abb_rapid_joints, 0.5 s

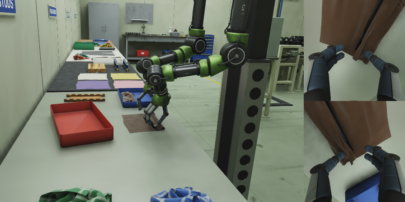R joints -17 -5 84 21 -98 34, 385 -92 859, 24 4 -97, 91 -34 21, 48, tips 0 -33 145, 12 33 147, -12 32 147. L joints -16 -6 84 21 -98 32, 385 97 859, 24 -5 -97, -92 -34 -21, 48, tips 0 33 145, 12 -32 147, -12 -32 147. Torso joints 830. Base. Camera 668 1257 1316, -22 -93 -29, -98 21 4
T_ROB_R: MoveAbsJ [-16.9,-5.4,84.0,21.2,-97.7,33.6], vmax, fine, tool0;
T_ROB_R: g_MoveTo 48.0;
T_ROB_R: Set_thumb [0.0,-32.8,145.4];
T_ROB_R: Set_index [11.5,32.6,146.9];
T_ROB_R: Set_middle [-11.5,32.0,146.7];
T_ROB_L: MoveAbsJ [-15.8,-5.7,84.2,21.0,-98.1,32.2], vmax, fine, tool0;
T_ROB_L: g_MoveTo 48.4;
T_ROB_L: Set_thumb [0.0,33.3,145.2];
T_ROB_L: Set_index [11.5,-32.3,146.7];
T_ROB_L: Set_middle [-11.5,-31.9,146.7];
Set_torso [830.2];
Set_base [0.0,0.0,0.0];

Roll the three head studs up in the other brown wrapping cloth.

T_ROB_R: MoveAbsJ [-19.0,-6.1,85.6,17.6,-91.6,36.4], vmax, fine, tool0;
T_ROB_R: g_MoveTo 51.1;
T_ROB_R: Set_thumb [0.0,-34.7,145.7];
T_ROB_R: Set_index [11.5,33.6,146.4];
T_ROB_R: Set_middle [-11.5,32.5,146.5];
T_ROB_L: MoveAbsJ [-18.1,-6.6,86.0,17.5,-91.8,35.0], vmax, fine, tool0;
T_ROB_L: g_MoveTo 50.1;
T_ROB_L: Set_thumb [0.0,34.3,145.7];
T_ROB_L: Set_index [11.5,-33.4,146.7];
T_ROB_L: Set_middle [-11.5,-32.8,146.7];
Set_base [0.1,0.0,0.0];
